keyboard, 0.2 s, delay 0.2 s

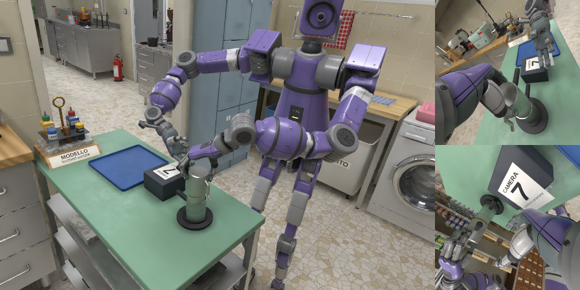R -65 491 901, 72 -21 -66, 20 98 -10, 80, tips 15 -1 125, 23 94 125, 6 94 125, -10 40 66. L -17 488 749, -7 100 4, 97 8 -22, 58, tips 15 -11 125, 22 -84 125, 4 -84 125, -12 -78 122. Base. Camera 1486, 4 45 89, 100 -8 0

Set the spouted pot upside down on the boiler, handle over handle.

L> a1 f7 l2 x15
